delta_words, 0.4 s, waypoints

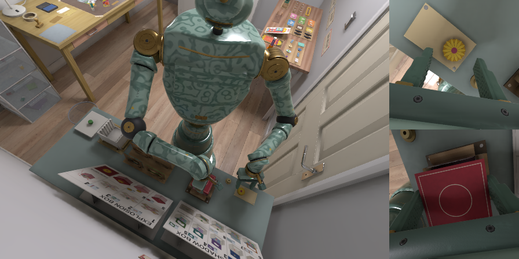R 139 851 228, 25 97 1, -44 12 -89, 87. L 342 902 224, -1 95 -31, -100 0 2, 60. Base. Camera 963, 9 86 51, 99 -10 0

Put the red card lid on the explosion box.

R right 13 down 6 near 8 tipaway 0 close 2 L right 0 B500500500
